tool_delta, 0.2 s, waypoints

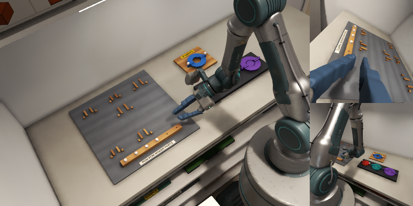R -18 993 716, -82 49 -29, -44 -23 87, 16. Base. Camera 1074, -9 78 61, 99 11 0

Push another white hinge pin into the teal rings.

R536480553507503496500 B500500500
